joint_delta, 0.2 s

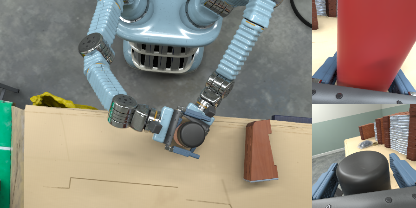R joints 0 61 99 43 134 -56 -33, 619 119 236, 23 97 -7, 97 -23 0, 94. L joints -17 11 -5 111 138 19 20, 636 84 54, 87 -48 -14, -49 -87 0, 78. Torso joints 235. Camera 632 -3 1139, -10 -1 -99, -9 100 0

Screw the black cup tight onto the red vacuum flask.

R493505505484506486487500 L500500501499497497503490
